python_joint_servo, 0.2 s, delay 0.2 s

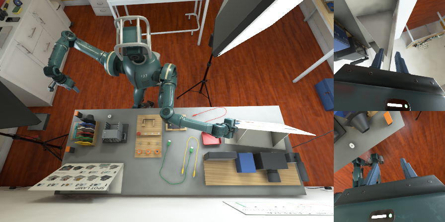R joints 4 123 13 106 127 -96 21, 340 -396 237, 0 0 -100, 0 -100 0, 60. L joints 98 10 77 76 50 63 5, 280 724 216, -48 63 -61, -85 -16 51, 32. Torso joints 255. Base. Camera 658 432 1143, -35 -15 -92, -30 95 -4
right.servo_j([0.074, 2.147, 0.229, 1.856, 2.209, -1.672, 0.364])
right.gripper.move(0.060)
left.servo_j([1.704, 0.173, 1.349, 1.335, 0.878, 1.092, 0.082])
left.gripper.move(0.032)
torso.move(0.255)
base.move(0.000, 0.000, 0.000)

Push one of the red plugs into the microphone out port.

left.servo_j([1.697, 0.187, 1.361, 1.339, 0.890, 1.069, 0.073])
left.gripper.move(0.030)
